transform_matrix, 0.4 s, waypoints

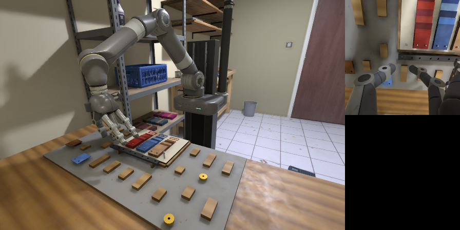R 645 -100 104, -3 0 -100, -1 100 0, 35, tips 0 -30 176, 30 125 157, 0 28 178, -30 124 157. Base. Camera 1014 457 408, -79 -51 -35, -53 85 -3
matrix: -1.000 -0.012 -0.028 0.645 -0.012 1.000 0.002 -0.100 0.028 0.003 -1.000 0.104; gripper: 0.035; thumb: 0.000 -0.030 0.176; index: 0.030 0.125 0.157; middle: 0.000 0.028 0.178; ring: -0.030 0.124 0.157
base: 0.000 0.000 0.000

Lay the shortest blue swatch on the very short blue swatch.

matrix: -1.000 -0.012 -0.004 0.717 -0.012 1.000 -0.003 -0.149 0.004 -0.003 -1.000 0.092; index: 0.030 0.124 0.157; middle: 0.000 0.027 0.178
